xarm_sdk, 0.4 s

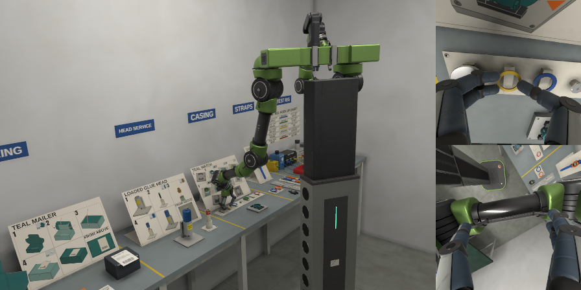R 276 -196 1652, 0 0 -100, 100 0 0, 126, tips 0 -75 146, 12 74 147, -12 74 147. L 452 355 814, 1 -2 -100, 52 -85 2, 25, tips 0 22 129, 12 -21 130, -12 -21 130. Base. Camera -1396 833 1673, 95 -22 -23, -24 -97 -6
right.set_servo_cartesian([276.3, -196.2, 1652.3, -179.8, 0.0, 90.0])
right.set_gripper_position(850)
right.move_thumb(0.0, -74.8, 145.6)
right.move_index(11.5, 73.6, 146.7)
right.move_middle(-11.5, 73.6, 146.7)
left.set_servo_cartesian([452.4, 354.7, 813.9, 178.6, 0.0, 31.5])
left.set_gripper_position(169)
left.move_thumb(0.0, 21.6, 128.8)
left.move_index(11.5, -20.6, 130.4)
left.move_middle(-11.5, -20.6, 130.4)
base.move(0.0, 0.0, 0.0)

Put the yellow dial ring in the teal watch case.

right.set_servo_cartesian([276.4, -196.2, 1652.3, -179.8, 0.0, 90.0])
left.set_servo_cartesian([452.6, 354.1, 819.0, 178.6, 0.0, 31.5])
left.set_gripper_position(65)
left.move_thumb(0.0, 18.6, 127.8)
left.move_index(11.5, -18.6, 129.4)
left.move_middle(-11.5, -19.2, 130.1)
base.move(0.1, -0.1, 0.0)
